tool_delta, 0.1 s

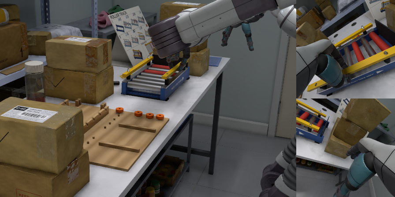R 447 451 2032, 0 100 0, -80 0 60, 119, tips 21 -14 152, 30 130 154, 6 130 155. L 138 512 1824, -3 100 1, 96 4 -26, 6, tips 22 -39 153, 24 -75 155, 9 -56 78. Base. Camera 617, 1 34 94, 100 -3 0

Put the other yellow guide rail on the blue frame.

R500500500t500500500i500500500m500500500 L500500506500500500494t501492498i501508497m500500500 B500500500
